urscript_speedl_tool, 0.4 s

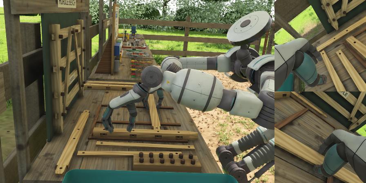R 121 553 1535, 0 100 0, -100 0 -2, 39, tips 22 27 153, 30 86 155, 6 86 154. L -46 453 994, 0 100 0, 100 0 2, 51, tips 21 -22 153, 30 -94 154, 6 -94 154. Base. Camera 588, 1 29 96, 100 -5 0

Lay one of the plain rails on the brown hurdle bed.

speedl(in_tool([0.016, 0.001, 0.007, -0.04, 0.02, 0.00]), a=5) # right
rq_move(204) # right
set_thumb([0.000, 0.000, 0.000]) # right
set_index([0.000, 0.000, 0.000]) # right
set_middle([0.000, 0.000, 0.000]) # right
speedl(in_tool([0.000, 0.000, 0.000, 0.00, 0.00, 0.00]), a=5) # left
rq_move(144) # left
set_thumb([0.000, 0.000, 0.000]) # left
set_index([0.000, 0.000, 0.000]) # left
set_middle([0.000, 0.000, 0.000]) # left
set_base([0.000, 0.000, 0.000])
